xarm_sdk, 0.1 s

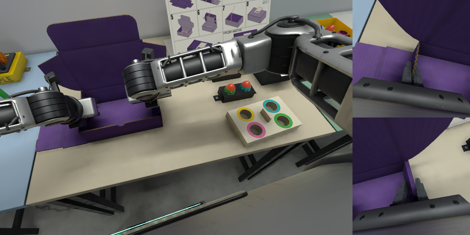R 469 -58 49, 51 -15 -85, -12 -99 11, 23. L 490 156 21, 55 -3 -83, -5 -100 0, 2. Base. Head -17 57. Camera 105 -21 478, 52 -16 -84, -30 -96 0
right.set_servo_cartesian([469.3, -58.2, 49.0, 172.9, -31.4, -3.2])
right.set_gripper_position(179)
left.set_servo_cartesian([490.3, 156.3, 21.1, -179.9, -33.5, -2.9])
left.set_gripper_position(18)
base.move(0.0, 0.0, 0.0)
head.move(-17.2, 57.3)

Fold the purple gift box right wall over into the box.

right.set_servo_cartesian([470.4, -61.5, 46.0, 176.9, -32.3, -3.3])
right.set_gripper_position(102)
left.set_servo_cartesian([489.8, 154.3, 18.1, -180.0, -34.1, -3.1])
left.set_gripper_position(2)
base.move(0.0, 0.1, 0.0)
